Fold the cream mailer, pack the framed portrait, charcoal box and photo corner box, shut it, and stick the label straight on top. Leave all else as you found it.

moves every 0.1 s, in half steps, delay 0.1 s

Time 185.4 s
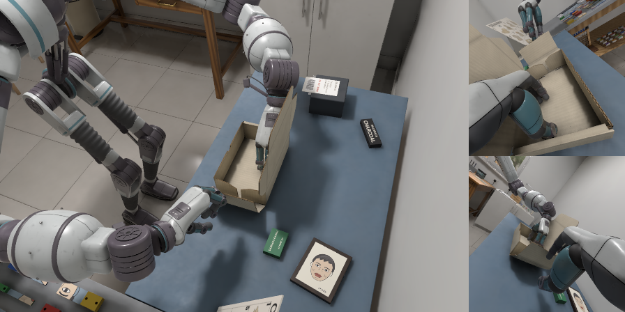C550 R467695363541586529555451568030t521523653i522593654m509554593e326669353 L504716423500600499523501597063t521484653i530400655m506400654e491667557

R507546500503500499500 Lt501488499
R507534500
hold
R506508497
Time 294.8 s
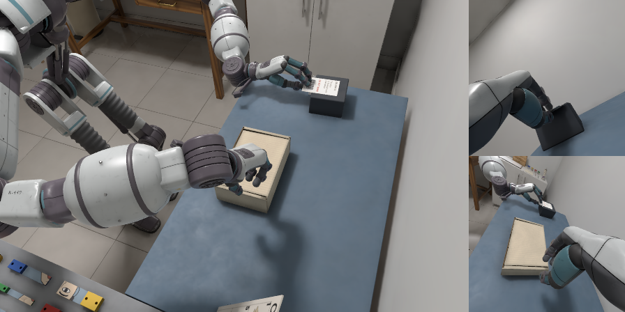C550 R488683377496600503573501569025t521535653i530580654m506581654e362641344 L540701488586542472460591513002t521456653i530434655m506434655e463677618

Lt502483495i499508497m501506497
Lm501507497
hold
Lt501487495i500508497m500508496
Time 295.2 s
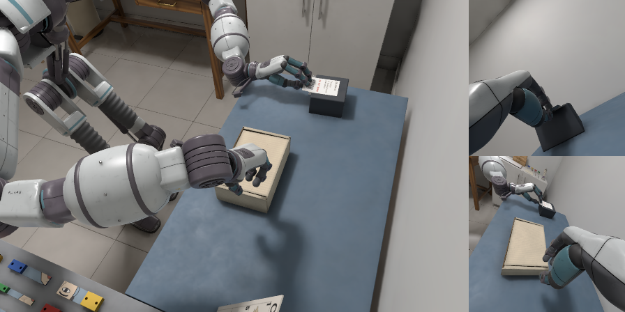C550 R488683377496600503573501569025t521535653i530580654m506581654e362641344 L540701488586542472460591513000t522452653i529434654m506434655e463677618

hold
hold
L504484498e509490501
L505468499e512482503
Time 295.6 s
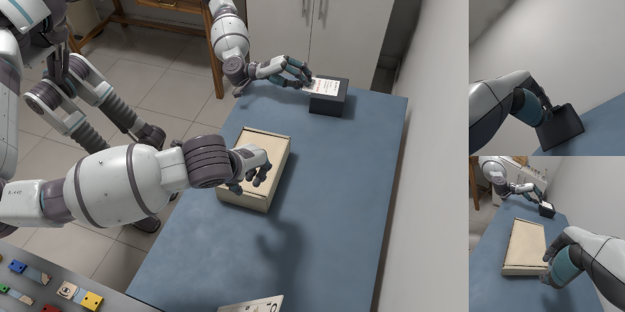C550 R488683377496600503573501569025t521535653i530580654m506581654e362641344 L540701488586542472461591513000t521452652i529435654m506434655e463677618

L508456498
L505456499
L505448499
L503444499
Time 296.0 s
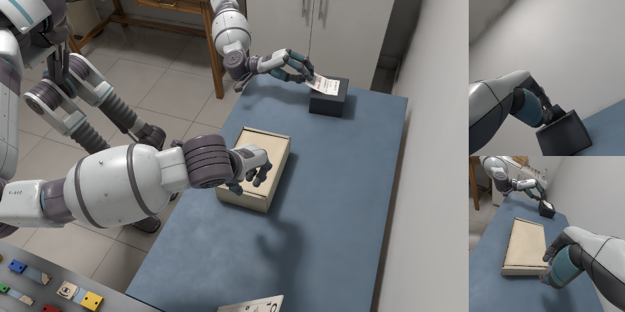C550 R488683377496600503573501569025t521535653i530580654m506581654e362641344 L542693487586542472460591513000t521451652i530435654m506436654e465674618

L504440498
L504438498
L505436499e514474504
L503442499e514474504
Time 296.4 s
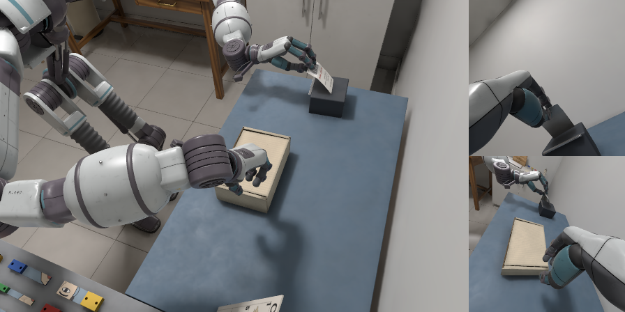C550 R488683377496600503573501569025t521535653i530580654m506581654e362641344 L543681487586542472460591513000t521451652i530435654m506436654e467670620

L501460498
L500486500
hold
hold
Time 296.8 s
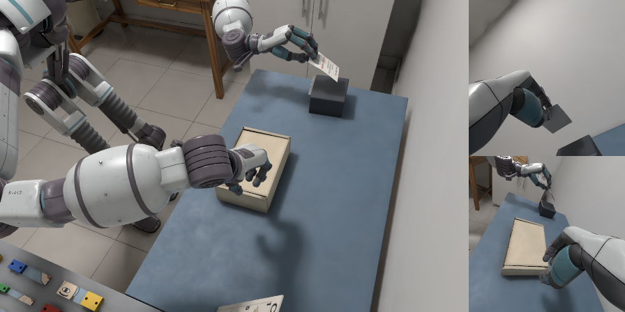C550 R488683377496600503573501569025t521535653i530580654m506581654e362641344 L543673487586542472460591513000t521451652i530435654m506436654e469666620

hold
L473500463
L444502425499500497500
L426504401499502497500e519560413
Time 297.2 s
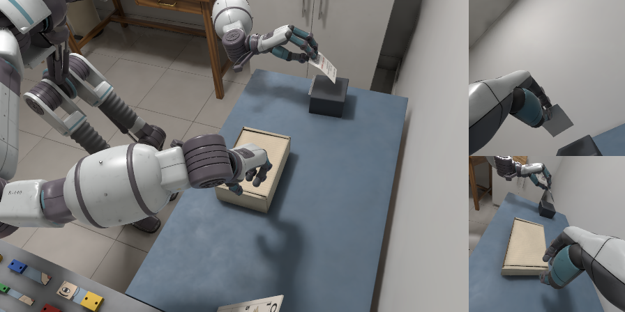C550 R488683377496600503573501569025t521535653i530580654m506581654e362641344 L542673485586542472460591513000t521451652i530435654m506436654e469668619

L429504400e516556410
L431502404499502497500e513552408
L430506405e507554406
L429506407e503552404
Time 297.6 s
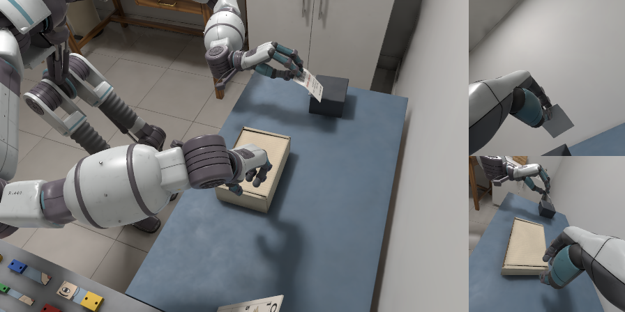C550 R488683377496600503573501569025t521535653i530580654m506581654e362641344 L527674465587541471462591513000t521451652i530435654m506436654e472680601

L429504404500504500500e499550400
L429502404499504497500e495546399
L429504404e492542395
L429502404499502497500e489536393
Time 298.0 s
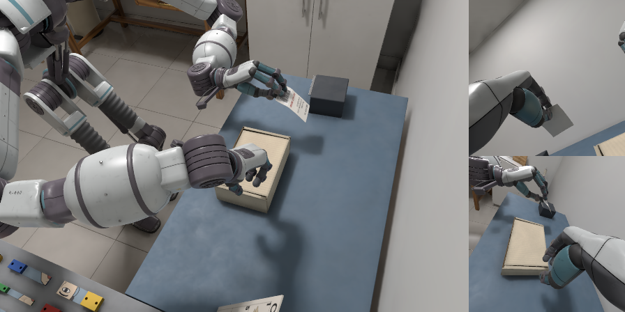C550 R488683377496600503573501569025t521535653i530580654m506581654e362641344 L513675446586540469463592514000t521451652i530435654m506436654e472690580

L430504405e485534396
L430504405498504499500e480532396
L429504407e478528396
L432508411e473524400
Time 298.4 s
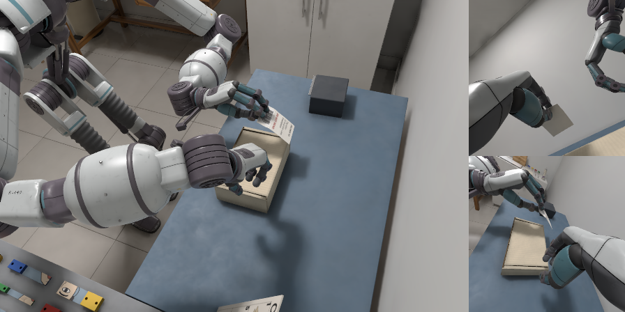C550 R488683377496600503573501569025t521535653i530580654m506581654e362641344 L499675426587539468464592513000t521451652i530435654m506436654e469697559

L439516418501502498500e470518413
L458532445e473516447
L480544474e481514482
L498534496e492510502
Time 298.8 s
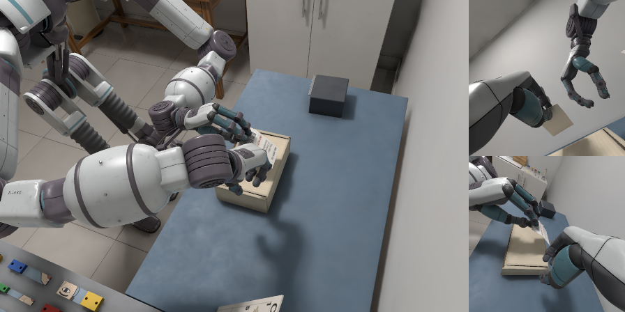C550 R488683377496600503573501569025t521535653i530580654m506581654e362641344 L487679410587538467465593514000t521451652i530435654m506436654e464701541

L502514501
hold
hold
hold
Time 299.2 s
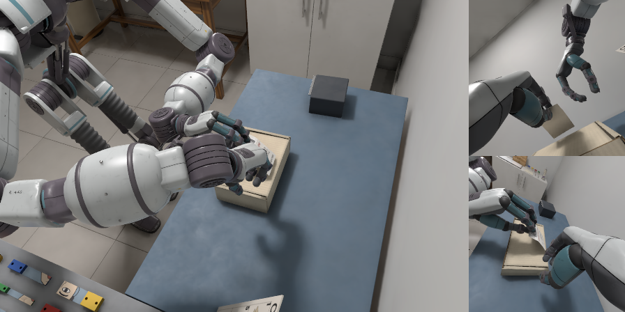C550 R488683377496600503573501569025t521535653i530580654m506581654e362641344 L487683409586538467465593514000t521451652i530435654m506436654e463703541

R521508536499488497500 L502512501503502499500
R543518572499476495500e560516517 L501526503505506499500
R557526596497468494500 L500534504505506503500
R554522590496468495500 L496530507506502510500
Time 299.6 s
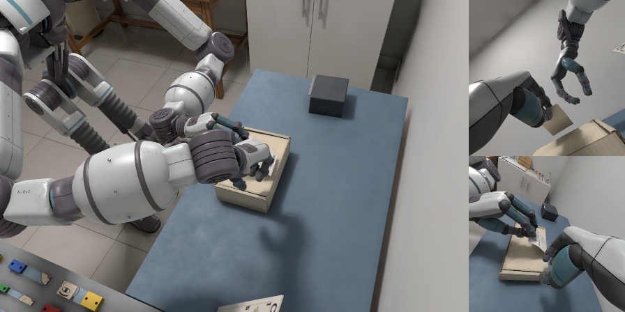C550 R491685384498600502567500574025t521535653i530580654m506581654e368643345 L486685409586538466466592516000t521451652i530435654m506436654e463703543

R542520571498476496500 L490526506507500516500
R526520550499486497500 L486526504508500518500e491506504
R514520531 L489526503508500521500
R511520525 L492524502509500524500
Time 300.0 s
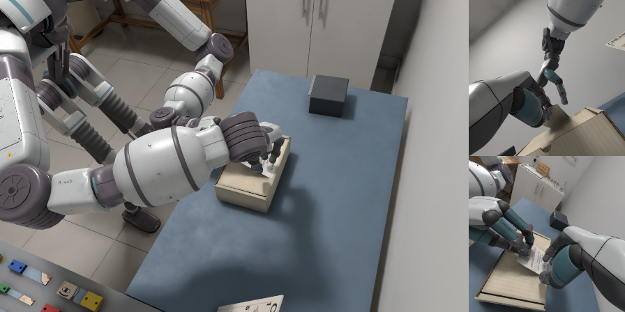C550 R500689399500600500554500584025t521535653i530580654m506581654e381647350 L485692411582547467457588521000t521451652i530435654m506436654e461705544

R508522521 L495518501509500517500
R509520519 Lt502489496i500508496m500505497
R505512512 L500500500
R501504505
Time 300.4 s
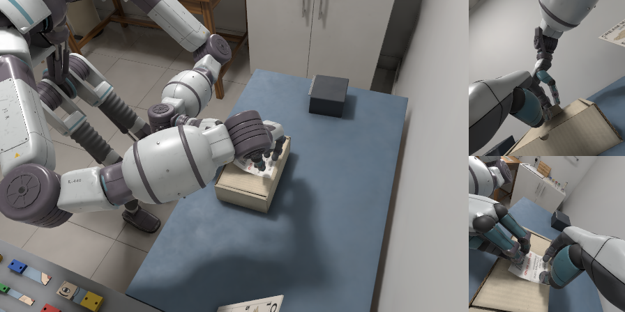C550 R502693403501600500553500585025t521535653i530580654m506581654e383649352 L484696411576558470448582525000t522451652i530435654m506436654e460706544

hold
hold
hold
R500510500
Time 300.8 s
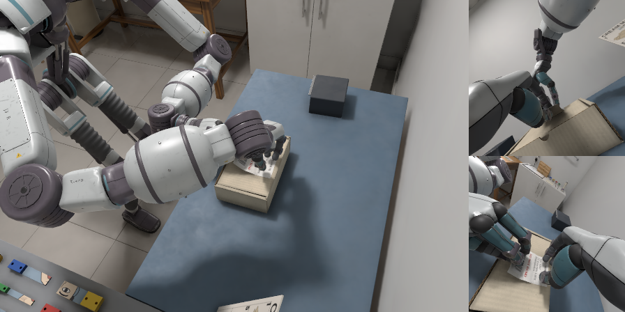C550 R502694404501600500553500585025t521535653i530580654m506581654e383649352 L484696411576558470448582525000t522451652i530435653m505436654e460705544

R501520498
R499526497
R499522497
R498514499
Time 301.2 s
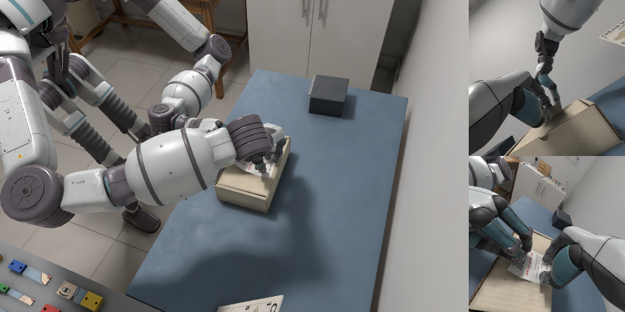C550 R502697404501600500553499585025t521535653i530580654m506581654e383651353 L484696411576558470448582525000t522451652i530435653m505436654e460706544

hold
R500510500
hold
hold
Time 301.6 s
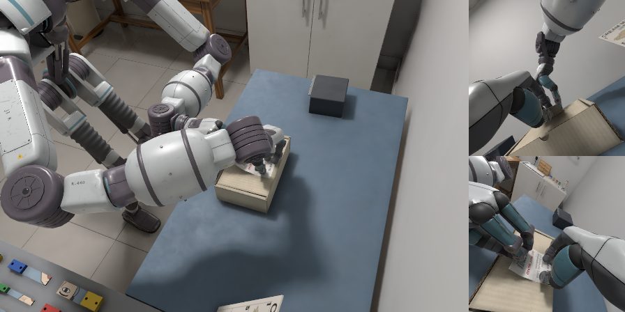C550 R502698404501600500553500585025t521535653i530580654m506581654e383651353 L484696411576557470448582525000t522451652i530435653m505436654e460705544

R500510500
R500516500i500501500
R500522500t500501500
R500528500i500501501m500500501
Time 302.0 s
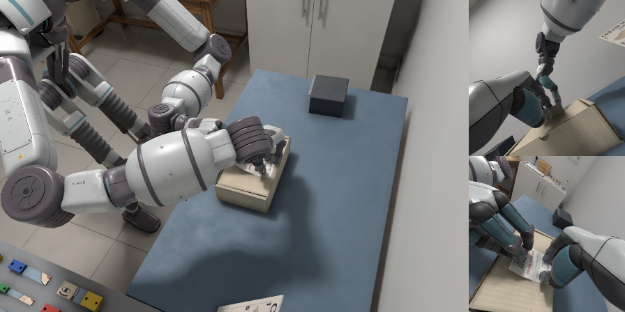C550 R502698404501600500553500585025t522535653i530580654m506581654e383651353 L484696411576557470448582525000t522451652i530435653m505436654e460705544

R498530499
R498534499t500503499
Rt500507499i500498500m500499500
Rt500506499
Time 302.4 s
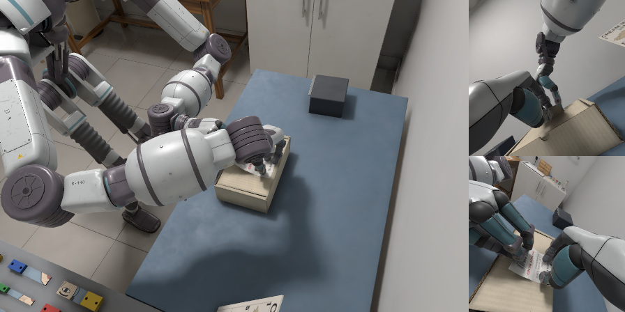C550 R502698404501600500553500585025t522534653i530579654m506580654e383652353 L483696411576557470448582525000t522451652i530435653m505436654e460705544

Ri500499499
Rt500505499
Rt500504500i500499500 Lt500489497m501505498
R500534500t500505499 Lt500492498i500506498m501504499
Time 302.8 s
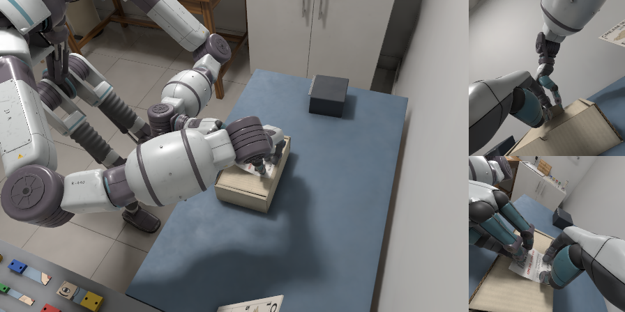C550 R502698404501600500553500585023t522535653i530578654m506579654e383652353 L483696411576557470448582525000t522451652i530435653m505436654e460705544

R500536500t500506499i500499500 L501498498t500497499i500502499m500501499
L504496498t500500499i500499500m499500500
Rt500505499i500501500 L504494498t500501500m500499500
L503494499i500499500m500499500
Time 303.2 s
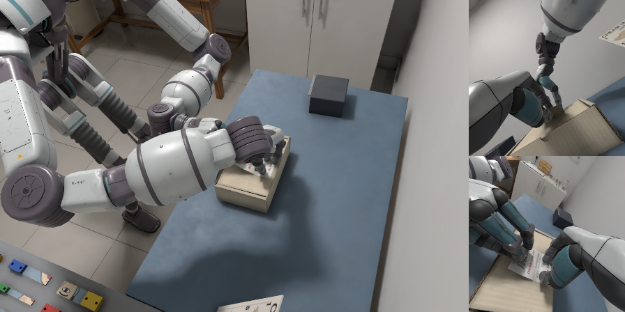C550 R502698404501600499553500585023t522535653i530578654m506579654e383652353 L483695411576557470448582525000t522452652i530434653m505435654e460705544

L501494498t500501500i500499500m500498500
Rt500506499i500499500 L501494498t500502499i500497500m500497499
Rt500507499 Lt500507500i500492501m500491500
L498498499t500511499i500488501m500486500
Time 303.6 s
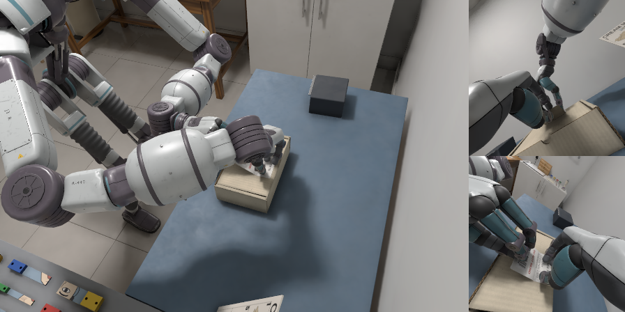C550 R502698404501600499553500585023t522535653i530578654m506579654e383652353 L484694411576557470448582525003t522456653i530433653m505433654e460705544

L497500501t499512500m500489501
L495500501t499509499i500494500
hold
L493500500t498502499
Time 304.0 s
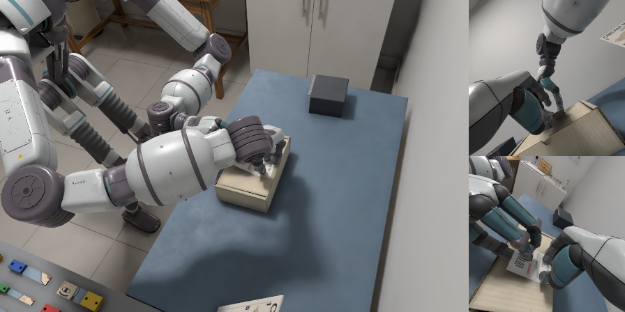C550 R502698404501600499553500585023t522535653i530578654m506579654e383652353 L484694411576557470448582525028t523469653i530421654m505420654e460705544

L492500502i500499501
Lt498499500
Rt500506499
Lt498498500
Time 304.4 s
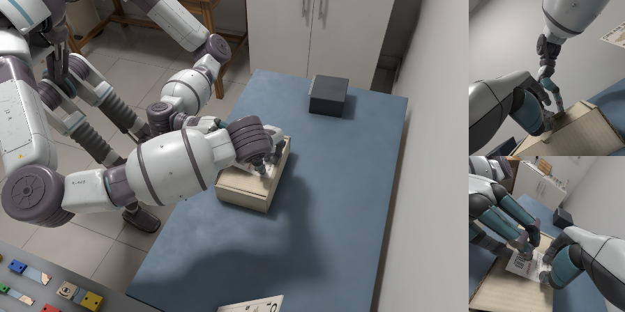C550 R502698404501600499553500585023t522535653i530578654m506579654e383652353 L483694411576557470449582524031t522471653i530419655m505420655e460705544

Lt498498500
Lt500497501
L504504498t501496501
Lt501497500
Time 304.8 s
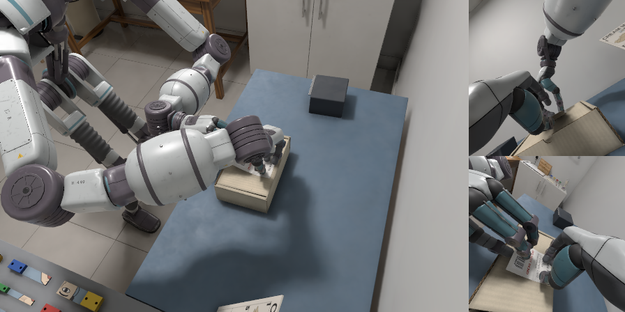C550 R502698404501600499553500585023t522535653i530578654m506579654e383652353 L482693412576557470448582525028t520468653i530419655m505420655e459706544

R501538498
L508506495
hold
L508506495
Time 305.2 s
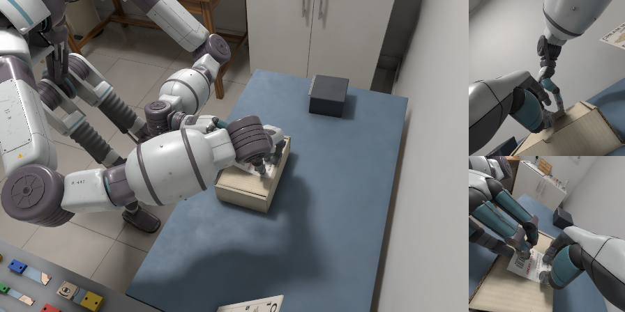C550 R502698404501600499553500585023t522535653i530578654m506579654e383652353 L482693412576557470448582525025t521465653i530419655m505420655e459706544

hold
hold
L492506502
L476506509e495506504
L462502517e490508508
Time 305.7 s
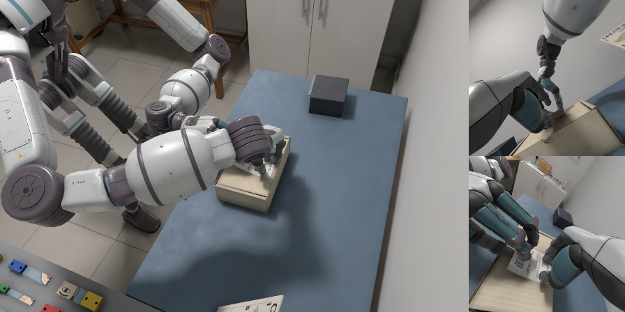C550 R502698404501600499553500585023t522535653i530578654m506579654e383652353 L481694412576557470448582525025t521465653i530419655m505420655e459706544

R500536500 L458494524t500501500i500499500m501498500e489510510
R498528499 L464482537t500505500i500495500m501494500e493508519
R499520497 L474470547t500508500i500492500m500491500e502502529
R499510497500498500500 L486456555t500510500i500490500m500490500e507496535
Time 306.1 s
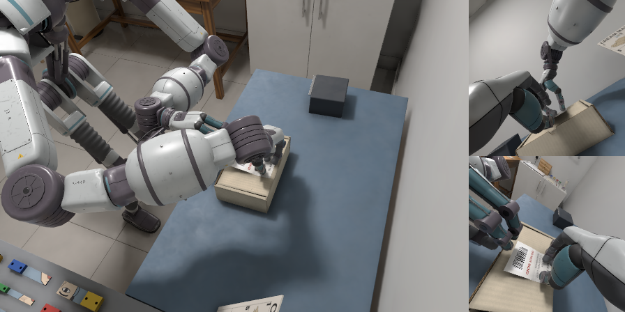C550 R502698404501600499553500585023t522535653i530578654m506579654e383652353 L473692417576557470448582525029t521467653i530417655m506417655e457708546

R498502499 L488454556t500511500i500490500m500490500e510494534
R496488500t500502500i500501500 L488454556m500493500e510492534
R490476501t499495501i500504501m500503501 L487456553500500500500e509492531
R477476507i500503501 L491470534
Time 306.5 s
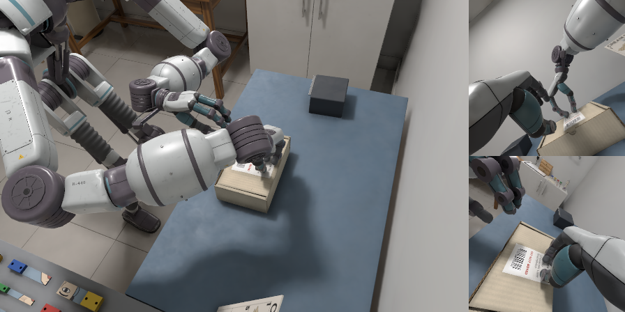C550 R502698404501600499552501585017t522541652i530577654m506579654e383651353 L470683428576558470448582525053t521479653i530405655m506405655e459707553

R479490508m500501500
R489498503 L500500500
hold
R500502500
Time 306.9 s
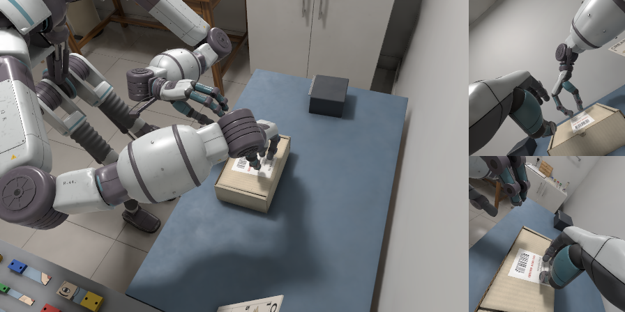C550 R499694405501600499553500585025t521536653i530581655m506581654e380650351 L468679433576558469448582525056t521480653i530404655m506404655e460706556

R482498510 L499500502
R457494521502500501500 L496500502
R456494520
R475498511
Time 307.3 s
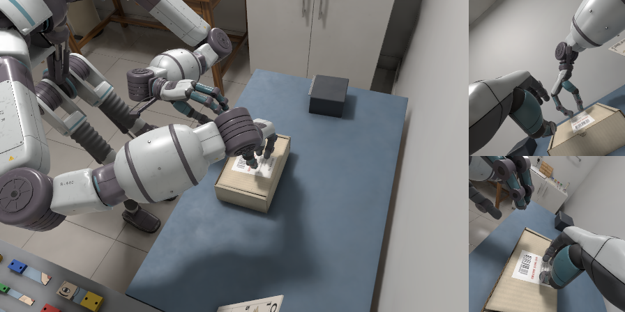C550 R495693406501600499552500585025t521535653i530581655m506581654e377650350 L468679433576558469448582525056t521480653i530404655m506404655e460706556

hold
hold
hold
hold
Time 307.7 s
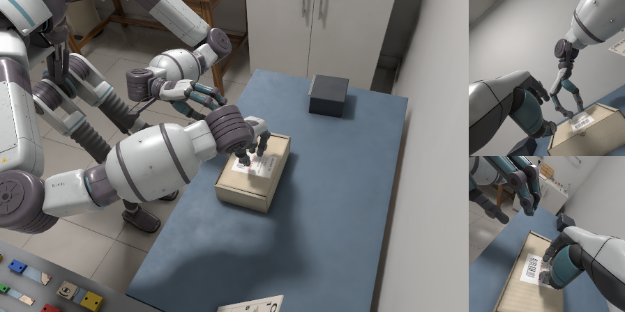C550 R492693408501600500553500585025t521535653i530580655m506581654e375650349 L468679433576558470448582525056t521480653i530404655m506404655e460706556

hold
L497498501
R500500500 L496498502
L496498502
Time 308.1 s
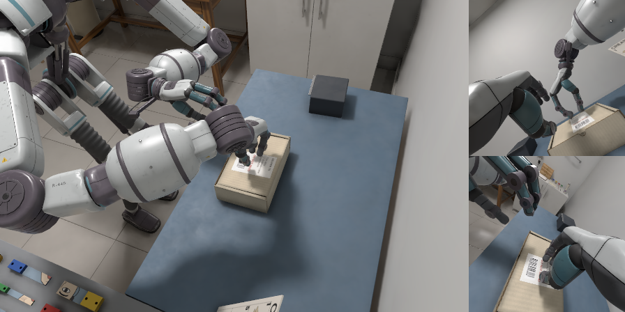C550 R492693408501600500553500585025t521535653i530580655m506581654e375650349 L468679433576557470448582525056t521480653i530404655m506404655e460706556

hold
hold
hold
R510510499
